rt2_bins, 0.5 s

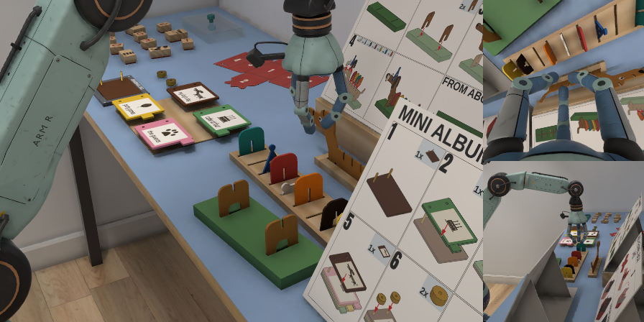R 540 52 943, 1 -2 -100, 88 48 0, 18, tips 0 -17 146, 14 8 146, -15 9 146. Base. Camera -113 -779 1429, 46 75 -46, 84 -55 -5

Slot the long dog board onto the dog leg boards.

0 170 121 116 131 128 56 222 128 128 128 128 128 128 128 128 128 128 128 128
